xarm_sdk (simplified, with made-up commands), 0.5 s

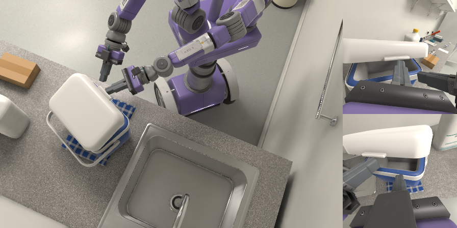R 169 -595 379, 58 -56 -59, -73 -68 -7, 0. L 244 -589 412, -1 -97 -24, -100 1 0, 0. Camera 766 -605 1488, -30 17 -94, 37 93 5
right.set_servo_cartesian([169.0, -595.2, 379.3, -173.0, -53.8, -52.7])
right.set_gripper_position(0)
left.set_servo_cartesian([244.2, -588.7, 412.3, 179.5, -75.9, -90.2])
left.set_gripper_position(0)

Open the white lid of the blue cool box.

right.set_servo_cartesian([193.4, -615.6, 409.8, -179.5, -74.6, -35.4])
left.set_servo_cartesian([253.0, -595.6, 427.3, 179.4, -75.8, -89.7])
left.set_gripper_position(2)
